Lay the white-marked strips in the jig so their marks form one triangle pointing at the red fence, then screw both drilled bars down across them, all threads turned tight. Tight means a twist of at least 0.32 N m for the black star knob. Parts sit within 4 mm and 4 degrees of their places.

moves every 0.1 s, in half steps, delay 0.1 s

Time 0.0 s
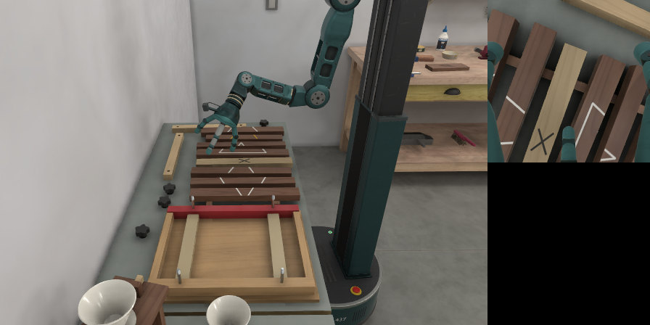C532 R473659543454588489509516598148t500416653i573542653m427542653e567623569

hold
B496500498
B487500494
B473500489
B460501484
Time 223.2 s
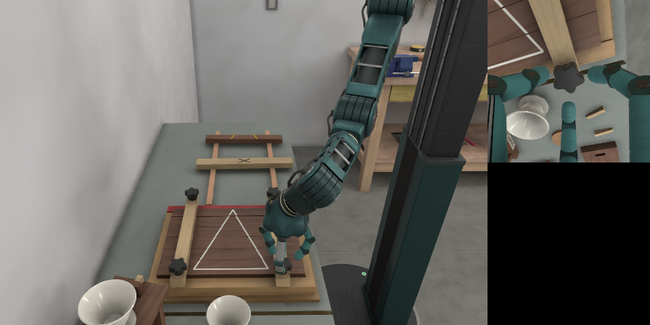C532 R524656399501600500569500428050t500467652i529517652m472516652e566590444

hold
R496492509490500510500t500497500i503502500m497502500
R491484518479500518500t500492500i508504500m492505500
R490478531472500524500t500487500i512507500m488507500
R485472536469500528500t500485500i514508500m486508500
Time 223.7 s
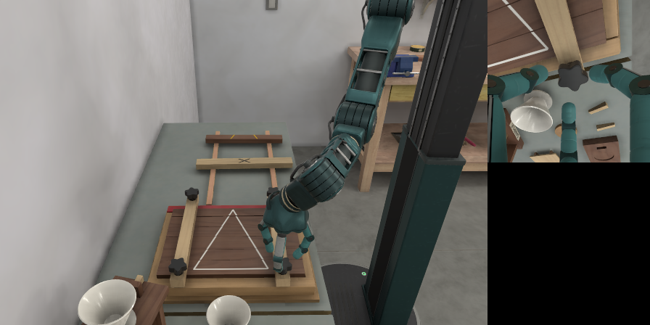C532 R522654400492599490569499428061t500461652i533519652m467519653e570602454

R482468542466500533500t500489500
R474456556461500540500
R468446567459502543500i502501500
R466444568467502539500
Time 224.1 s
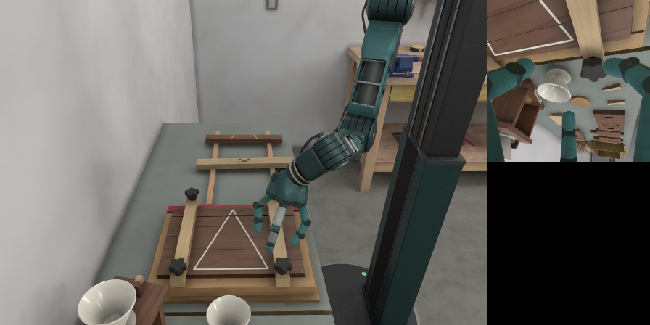C532 R518647408471590468570498428086t500448652i545526652m456525653e577614469

R469448559476502531500
R474460546484502521500
R481474530491502514500
R490488512496500509500
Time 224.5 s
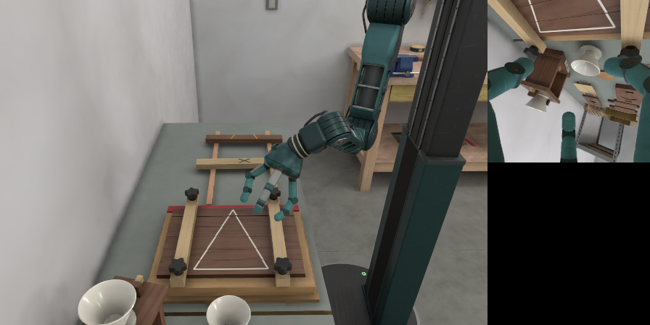C532 R510634421450572452569500428088t500448652i545526652m455526652e584621486

hold
hold
hold
hold
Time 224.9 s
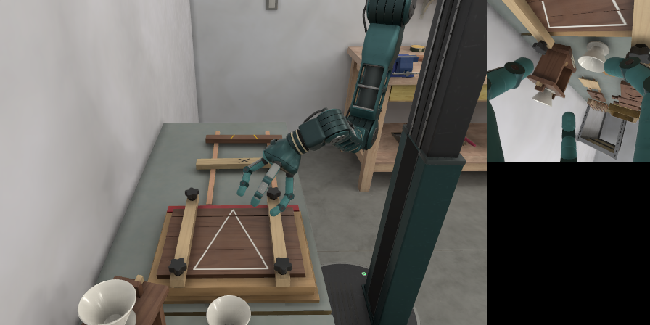C532 R509633422448570451569501428088t500448652i545526652m455526652e585621487

hold
hold
hold
R500500502
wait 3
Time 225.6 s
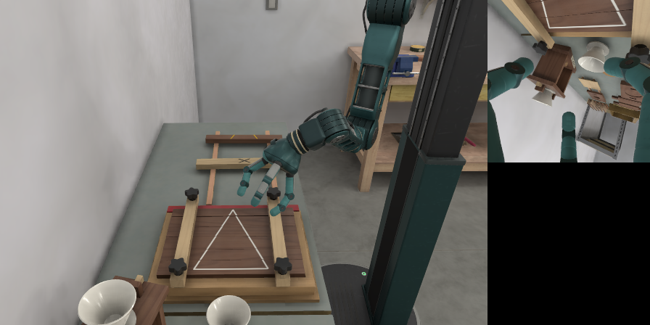C532 R509634422448570451569501428088t500448652i545526652m455526652e585621487

hold
hold
hold
hold
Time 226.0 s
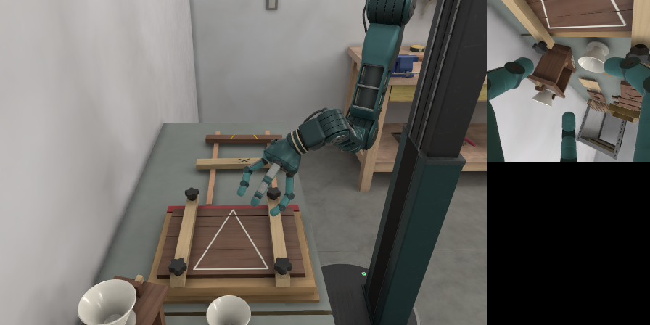C532 R509634422448570451569501428088t500448652i545526652m455526652e585621487

hold
hold
hold
hold
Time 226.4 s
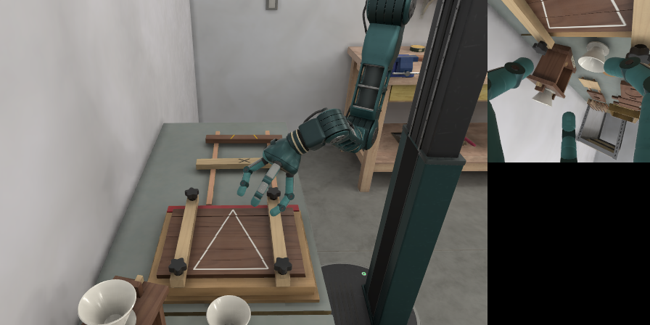C532 R509634422448570451569501428088t500448652i545526652m455526652e585621487

done
